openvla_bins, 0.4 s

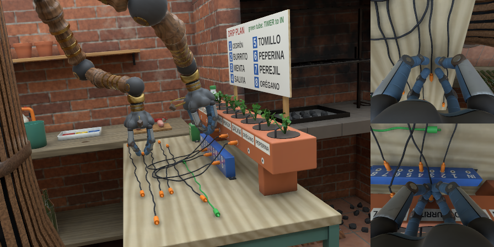R 96 27 1369, 33 91 24, 50 -38 77, 1, tips 0 -11 178, 9 -2 176, 2 9 177, -10 -4 176. L -188 119 1459, 9 98 20, -56 21 -80, 27, tips 0 23 179, 23 0 179, 0 -23 179, -23 0 179. Base. Camera 434, -9 -98 -20

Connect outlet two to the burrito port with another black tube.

129 128 128 128 128 127 0 128 115 138 146 128 143 128 145 144 111 128 144 128 128 128 128 128 128 35 128 128 128 128 128 128 128 128 128 128 128 128 128 128 128
